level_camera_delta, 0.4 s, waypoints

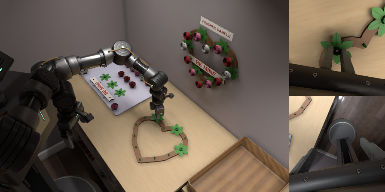R -272 772 547, 0 100 0, -22 0 -98, 110. L 56 1137 921, 0 100 0, 21 0 -98, 18. Base. Camera 1190, -1 72 69, 100 2 0

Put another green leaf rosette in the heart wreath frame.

R500500500 L500514500500500500482
